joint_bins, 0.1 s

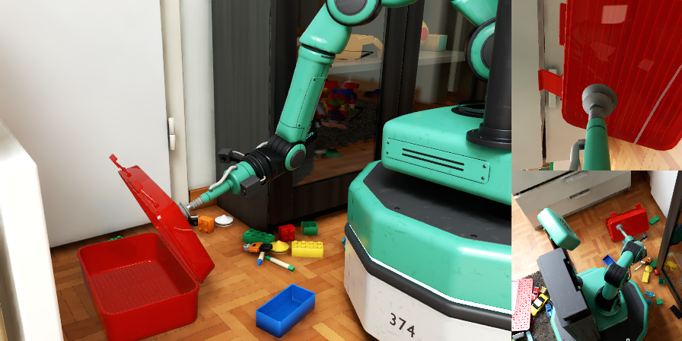R joints -36 34 58 70 -65 -67 -87, 349 479 193, -9 96 -25, 21 -23 -95, 0. Torso joints 33. Camera -382 799 548, 78 -53 -33, -56 -83 0

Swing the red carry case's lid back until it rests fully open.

132 139 130 120 128 112 120 0 128
